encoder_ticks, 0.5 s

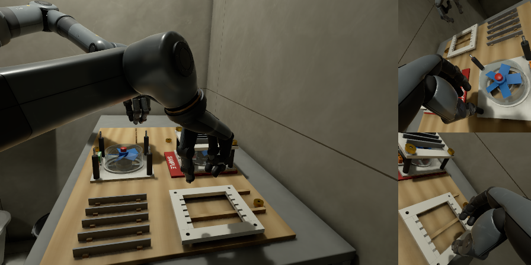R joints 41 62 -37 111 60 -66 25, 619 -195 966, -1 0 -100, 90 43 -1, 38, tips 17 20 124, 26 74 125, 6 74 124, -13 40 66. L joints 92 94 -98 131 102 -33 -11, 499 179 971, 3 -1 -100, -50 86 -2, 22, tips 17 -28 124, 25 -66 124, 6 -66 124, -13 -41 66. Torso joints 635. Base. Camera 496 -574 1171, 27 91 -31, 96 -26 7
2513,2751,1624,3314,2726,1297,2333,38,17,20,124,26,74,125,6,74,124,-13,40,66,3089,3116,932,3543,3214,1674,1917,22,17,-28,124,25,-66,124,6,-66,124,-13,-41,66,635,0,0,2048

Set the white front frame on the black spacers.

2535,2746,1635,3229,2856,1325,2113,38,17,20,124,26,74,125,6,74,125,-13,40,66,3080,3114,941,3480,3234,1666,1913,30,17,-24,124,25,-70,124,6,-70,124,-13,-41,66,635,0,0,2048
